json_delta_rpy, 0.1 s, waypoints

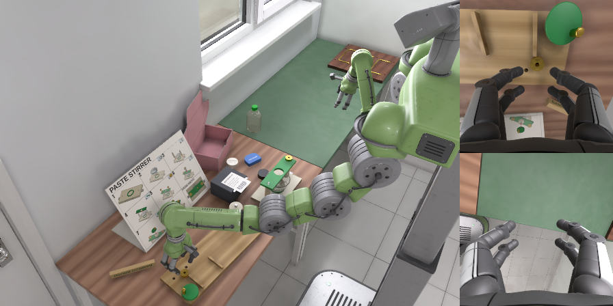R 386 -499 270, 24 -24 -94, 27 -91 30, 66, tips 19 -41 147, 18 41 147, -18 41 147, -18 -41 146. L 545 465 74, 0 0 -100, 12 99 0, 42, tips 19 29 147, 18 -29 147, -18 -29 146, -18 29 146. Base. Camera -28 1017 1275, 41 -62 -67, -83 -56 0

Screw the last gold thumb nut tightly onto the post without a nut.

{"right": {"position": {"x": -0.3, "y": -1.2, "z": -0.5}, "rotation": {"roll": 0.1, "pitch": -0.2, "yaw": 0.1}, "grip": 0.52, "thumb": {"thumb_x": 0.0, "thumb_y": -0.1, "thumb_z": 0.0}, "index": {"index_x": 0.0, "index_y": 0.2, "index_z": 0.0}, "middle": {"middle_x": 0.0, "middle_y": 1.3, "middle_z": 0.0}, "ring": {"ring_x": 0.0, "ring_y": -0.3, "ring_z": 0.0}}, "left": {"position": {"x": 0.4, "y": 2.4, "z": -0.8}, "rotation": {"roll": 0.1, "pitch": -0.1, "yaw": 0.9}, "thumb": {"thumb_x": 0.6, "thumb_y": 1.7, "thumb_z": -0.8}, "index": {"index_x": 0.0, "index_y": 0.1, "index_z": 0.1}, "middle": {"middle_x": 0.0, "middle_y": 1.1, "middle_z": 0.2}, "ring": {"ring_x": 0.0, "ring_y": -0.1, "ring_z": 0.0}}, "base": {"forward": -0.1, "left": -0.4, "turn_left": 0.0}}
